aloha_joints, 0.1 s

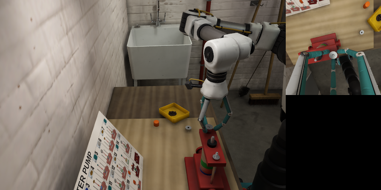R joints 102 14 -84 123 103 -92 -118, 382 102 222, 0 0 -100, -67 -74 0, 31, tips 0 -22 199, 19 11 199, -19 11 199. Torso joints 339. Camera 560 731 788, 7 -83 -56, -100 -5 -5
[1.784, 0.241, -1.458, 2.150, 1.789, -1.611, -2.052, 0.18, 0.000, -0.022, 0.199, 0.019, 0.011, 0.199, -0.019, 0.011, 0.199, 0.339]

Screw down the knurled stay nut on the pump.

[1.787, 0.241, -1.461, 2.149, 1.790, -1.606, -1.996, 0.14, 0.000, -0.019, 0.199, 0.015, 0.009, 0.199, -0.016, 0.010, 0.199, 0.339]
